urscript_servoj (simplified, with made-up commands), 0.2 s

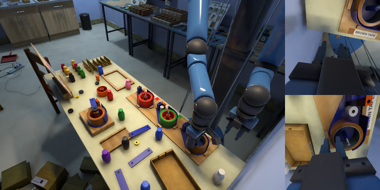R joints -46 34 49 0 -83 137, 459 180 61, 0 0 -100, -100 1 0, 20. L joints 14 -19 123 0 -104 -13, 309 271 99, 0 0 -100, 1 -100 0, 35. Torso joints 779. Base. Camera 884 356 694, -47 -59 -66, -78 62 0
right: servoj([-0.8069, 0.6019, 0.8556, 0.0009, -1.4549, 2.3827])
right: rq_move(201)
left: servoj([0.2385, -0.3275, 2.1481, -0.0007, -1.8205, -0.2306])
left: rq_move(160)
set_torso([0.779])
set_base([0.000, 0.000, 0.0000])

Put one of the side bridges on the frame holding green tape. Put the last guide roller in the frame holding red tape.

right: servoj([-0.8066, 0.5856, 0.9623, 0.0010, -1.5469, 2.3824])
set_base([0.000, 0.000, -0.0002])
